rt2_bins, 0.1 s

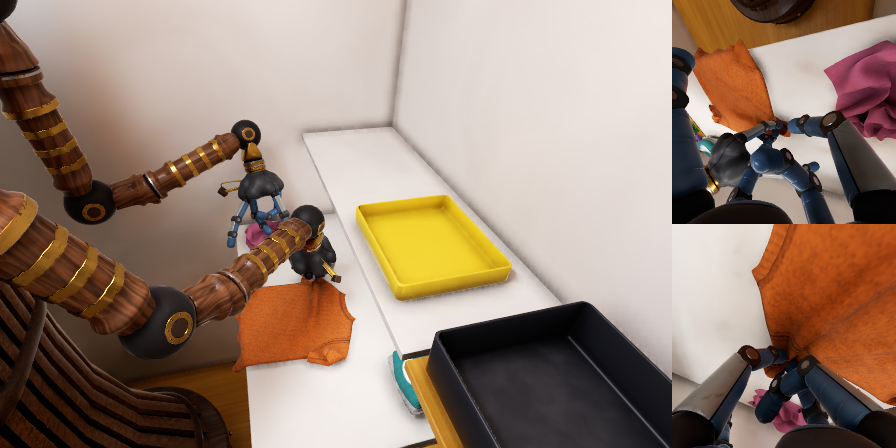R 640 125 821, 14 31 -94, -90 43 1, 1, tips 0 -7 177, -26 0 113, -1 13 180, -139 0 161. L 546 229 935, 10 -41 -90, -46 78 -41, 43, tips 0 21 176, 139 0 161, 0 -42 179, 26 0 113. Camera 395 -660 1615, 30 75 -59, 94 -35 3

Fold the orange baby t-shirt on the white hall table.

0 128 128 130 128 128 128 255 128 128 128 128 128 128 128 128 128 128 128 128 128 128 128 128 128 128 198 128 128 128 128 128 128 128 128 128 128 128 128
